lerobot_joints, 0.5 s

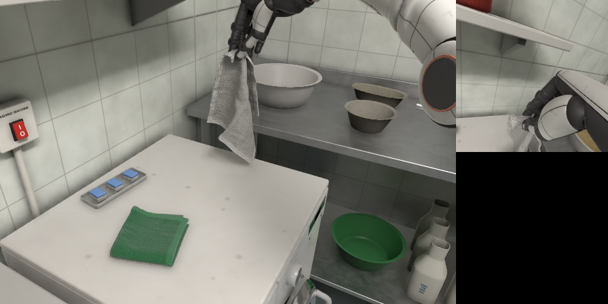R joints 0 38 43 18 66 -40, 857 156 329, 13 39 -91, 92 29 25, 0, tips 22 57 177, 30 78 179, 6 71 178, -18 70 172, -40 73 155. Torso joints 431. Camera -22 363 546, 85 -18 -49, -19 -98 2
{"j1.pos": 0.2, "j2.pos": 37.8, "j3.pos": 43.4, "j4.pos": 18.2, "j5.pos": 65.5, "j6.pos": -39.7, "grip.pos": 0, "thumb_x.pos": 22.3, "thumb_y.pos": 57.0, "thumb_z.pos": 177.2, "index_x.pos": 30.4, "index_y.pos": 77.6, "index_z.pos": 179.5, "middle_x.pos": 5.7, "middle_y.pos": 70.9, "middle_z.pos": 178.5, "ring_x.pos": -17.8, "ring_y.pos": 69.7, "ring_z.pos": 172.5, "little_x.pos": -39.6, "little_y.pos": 72.8, "little_z.pos": 155.4, "t1.pos": 430.6}

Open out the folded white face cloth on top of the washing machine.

{"j1.pos": 0.2, "j2.pos": 37.8, "j3.pos": 43.4, "j4.pos": 18.2, "j5.pos": 65.5, "j6.pos": -39.7, "grip.pos": 0, "thumb_x.pos": 26.0, "thumb_y.pos": 94.6, "thumb_z.pos": 160.2, "index_x.pos": 27.8, "index_y.pos": 55.4, "index_z.pos": 170.1, "middle_x.pos": 6.3, "middle_y.pos": 60.1, "middle_z.pos": 172.8, "ring_x.pos": -17.8, "ring_y.pos": 69.7, "ring_z.pos": 172.5, "little_x.pos": -39.5, "little_y.pos": 72.8, "little_z.pos": 155.4, "t1.pos": 430.6}
